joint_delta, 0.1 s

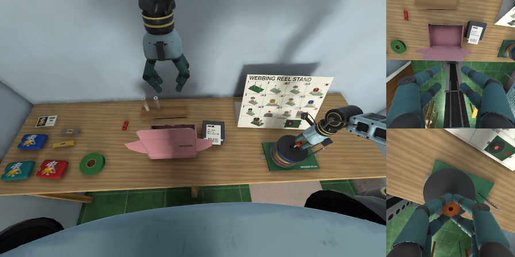R joints 33 86 -70 93 -97 52 -100, 361 -504 974, 4 -1 -100, 32 -95 2, 0, tips 22 -2 129, 19 9 132, -19 7 128, -19 -7 130. L joints 135 9 -129 87 -35 76 -40, 442 31 1296, -12 0 -99, -3 -100 0, 36, tips 18 26 131, 19 -26 131, -19 -26 131, -19 26 131. Torso joints 921. Base. Camera 120 -7 1604, 49 -4 -87, -9 -100 0

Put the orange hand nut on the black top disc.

R496492498493494488497500t497513493i500472484m500485492r500523487 L500499500501500500501501t500500500i500500500m500499500r500501500 B500500500
